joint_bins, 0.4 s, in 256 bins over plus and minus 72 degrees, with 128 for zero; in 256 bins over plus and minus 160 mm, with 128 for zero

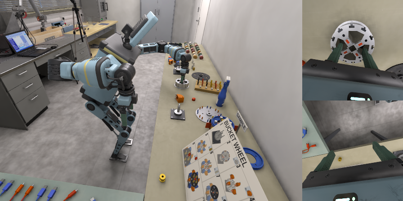R joints 75 125 -37 109 117 -93 -3, 274 -577 240, 0 0 -100, 0 100 0, 110. L joints 125 35 -98 84 94 -85 34, 588 204 61, 1 0 -100, 27 96 1, 57. Torso joints 353. Base. Camera 434 -1120 708, -8 82 -57, 99 12 3

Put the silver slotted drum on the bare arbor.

128 128 128 128 128 128 128 255 126 127 126 127 127 131 127 132 128 128 128 128
